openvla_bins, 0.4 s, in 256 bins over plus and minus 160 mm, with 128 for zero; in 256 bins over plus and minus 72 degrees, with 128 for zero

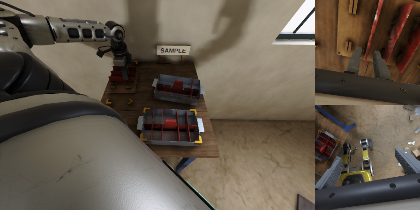R 354 -3 8, 0 59 81, 74 54 -40, 110. L -165 -158 615, 0 60 80, 1 -80 60, 26. Base. Head 42 54. Camera 464, 0 -59 -81

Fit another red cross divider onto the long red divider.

128 128 128 128 128 128 255 128 135 137 128 128 128 59 128 128 128 128 128
